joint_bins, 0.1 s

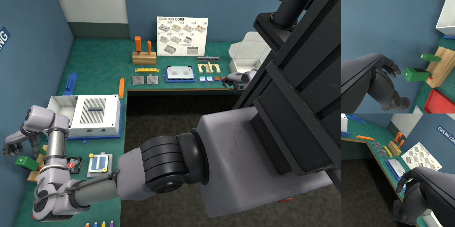R joints 9 13 115 24 -86 -11, 500 -290 282, 0 0 -100, 94 34 0, 8, tips 16 30 109, 22 63 110, 5 44 74, -11 40 66, -27 38 59. L joints -5 57 87 13 -90 51, 322 724 295, -50 19 -85, -45 -89 6, 60, tips 15 -9 124, 24 -84 126, 5 -85 125, -14 -85 121, -36 -84 109. Torso joints 698. Base. Camera -77 268 1067, 51 -20 -84, -24 -97 8

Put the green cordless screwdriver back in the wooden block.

done
